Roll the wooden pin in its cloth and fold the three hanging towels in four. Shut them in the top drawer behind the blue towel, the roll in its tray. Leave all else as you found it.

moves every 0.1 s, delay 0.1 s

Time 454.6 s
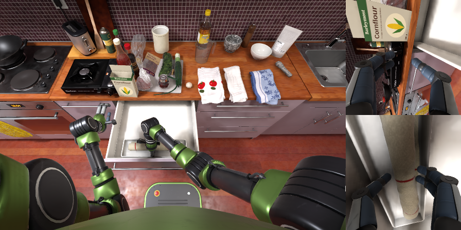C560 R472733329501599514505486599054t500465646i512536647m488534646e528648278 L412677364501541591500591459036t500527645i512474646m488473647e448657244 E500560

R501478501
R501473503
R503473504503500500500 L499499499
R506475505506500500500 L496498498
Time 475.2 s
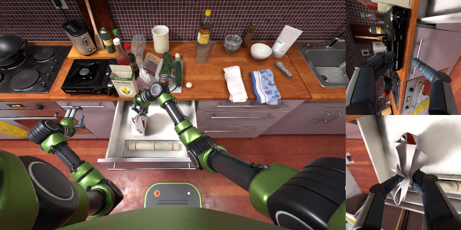C560 R455693368469595500595531499000t500496646i512507648m488507647e533643292 L378674357501541591500591459036t500527645i512474646m488473647e439656256 E500560

R530527499501500506500
R529528498501500506500
R529528499500500505500
R529527499500500505500
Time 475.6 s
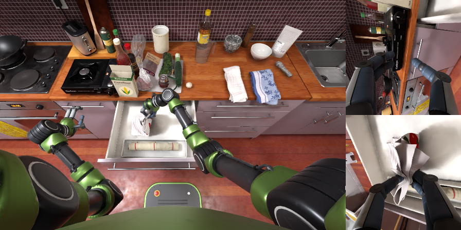C560 R464701368464593500593536499000t500496646i512507648m488507647e537645289 L378674357501541591500591459036t500527645i512474646m488473647e439656256 E500560

R529525499500500505500
R528524499500500505500
R528523499500500505500
R527522499500500504500
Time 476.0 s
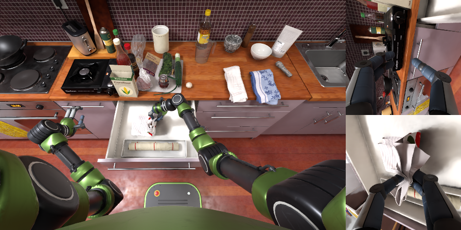C560 R473710367459591500591541499000t500496646i512507648m488507647e541647288 L378674357501541591500591459036t500527645i512474646m488473647e439656256 E500560

R527522499500500504500
R527522499500500504500
R526521499500500505500
R522518499
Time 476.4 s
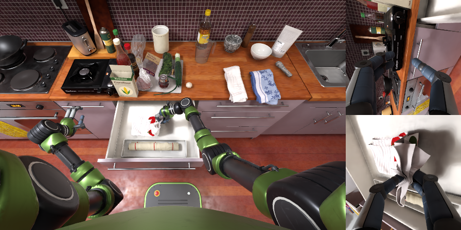C560 R482718367454589500589546499000t500496646i512507648m488507647e545647289 L378674357501541591500591459036t500527645i512474646m488473647e439656256 E500560

R518513499500500503500
R511508499
hold
hold
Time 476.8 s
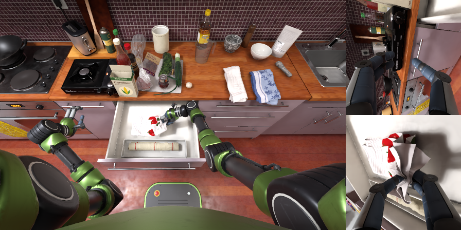C560 R488723367450587500587550499000t500496646i512507648m488507647e547647290 L378674357501541591500591459036t500527645i512474646m488473647e439656256 E500560

hold
hold
hold
hold
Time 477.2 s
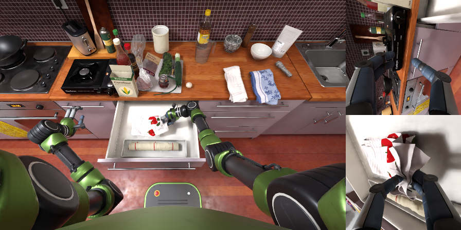C560 R488723367450587500587550499000t500496646i512507648m488507647e547647291 L378674357501541591500591459036t500527645i512474646m488473647e439656256 E500560

R505500500501500501500
R511501500
R518502499500500502500
R524503499500501502500
R527504500500501503500
